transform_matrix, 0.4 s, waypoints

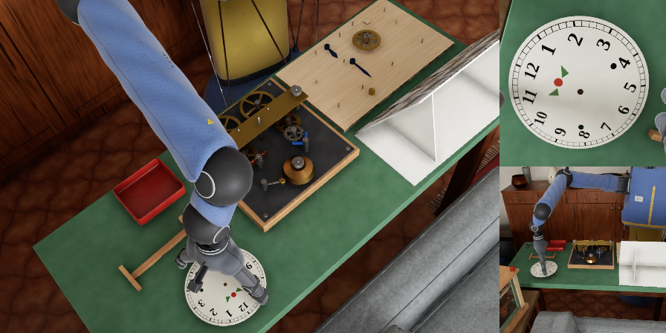R 966 -475 890, -4 -3 -100, -80 -60 5, 152, tips 0 -91 177, 15 90 178, -15 90 178. Camera 1396 -489 1929, -52 13 -84, 39 91 -10
matrix: 0.602 -0.798 -0.040 0.966 -0.799 -0.601 -0.029 -0.475 -0.001 0.049 -0.999 0.890; gripper: 0.152; thumb: 0.000 -0.091 0.177; index: 0.015 0.090 0.178; middle: -0.015 0.090 0.178

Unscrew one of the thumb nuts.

matrix: 0.141 -0.989 -0.038 0.931 -0.990 -0.141 -0.005 -0.464 -0.001 0.039 -0.999 0.912; gripper: 0.125; thumb: 0.000 -0.074 0.177; index: 0.015 0.068 0.178; middle: -0.015 0.070 0.179
